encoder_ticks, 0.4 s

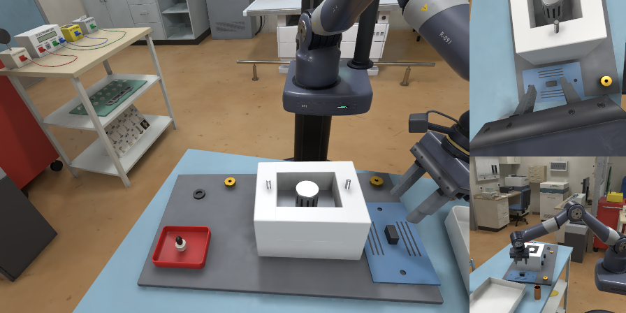R joints -25 60 49 -26 76 108, 635 168 924, 11 -42 -90, -96 -26 0, 50. Torso joints 507. Base. Camera 1026 -6 1345, -73 -25 -63, -23 97 -12
1760,2735,2610,1754,2918,3272,50,507,0,0,2048

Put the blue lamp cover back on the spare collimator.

1763,2799,2576,1763,2927,3365,50,507,0,0,2048
